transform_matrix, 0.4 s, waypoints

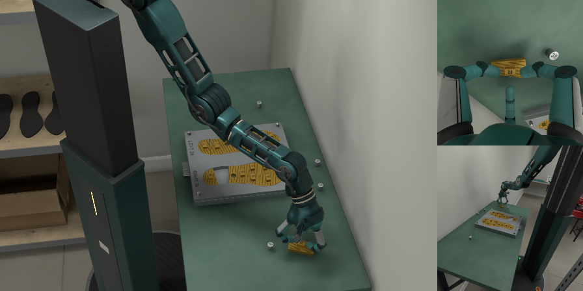R 125 -518 38, 0 0 -100, 13 99 0, 38, tips 0 -28 137, 24 14 136, -23 14 136. Base. Camera -733 -1008 1339, 52 49 -70, 68 -73 0
matrix: -0.991 0.133 0.001 0.125 0.133 0.991 0.001 -0.518 -0.001 0.001 -1.000 0.038; gripper: 0.038; thumb: 0.000 -0.028 0.137; index: 0.024 0.014 0.136; middle: -0.023 0.014 0.136
base: 0.000 0.000 0.000

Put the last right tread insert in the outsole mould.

matrix: -0.991 0.134 0.001 0.125 0.134 0.991 -0.003 -0.518 -0.002 -0.003 -1.000 0.035; middle: -0.024 0.013 0.136
base: 0.000 0.000 0.001
